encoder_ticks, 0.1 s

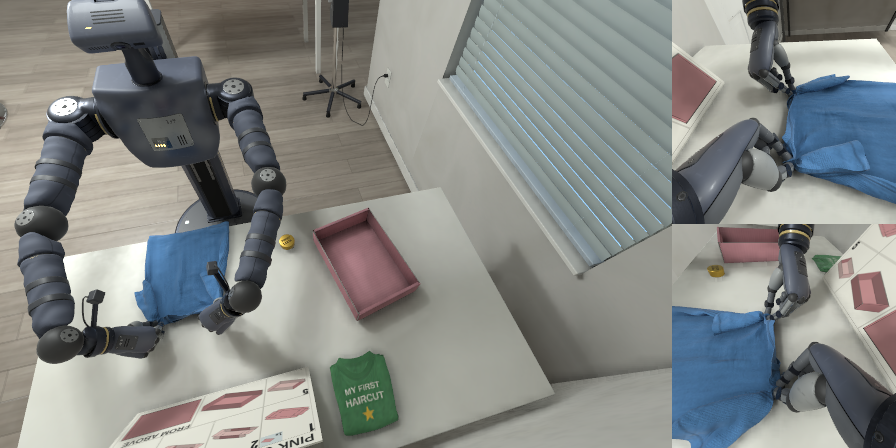R joints 81 14 -81 32 116 -83 -38, 635 -102 800, -47 5 -88, 44 88 -19, 0, tips 15 38 125, 17 52 126, 7 45 63, -10 43 56, -22 41 51. L joints 83 11 -87 34 120 -80 -35, 626 58 800, -48 -3 -88, -42 89 19, 0, tips 15 -39 123, 18 -54 124, 7 -45 63, -10 -43 56, -22 -42 51. Torso joints 553. Base. Camera 955 269 1677, -50 18 -85, 27 96 5
2974,2206,1122,2407,3363,1099,1615,0,15,38,125,17,52,126,7,45,63,-10,43,56,-22,41,51,2991,2173,1059,2438,3409,1138,1653,0,15,-39,123,18,-54,124,7,-45,63,-10,-43,56,-22,-42,51,553,0,0,2048

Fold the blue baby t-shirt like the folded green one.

2974,2206,1122,2407,3363,1100,1615,0,16,34,124,16,59,125,7,43,70,-10,40,62,-21,39,56,2991,2172,1059,2437,3409,1138,1653,0,15,-33,123,16,-61,125,6,-44,71,-10,-41,61,-21,-40,56,553,0,0,2048
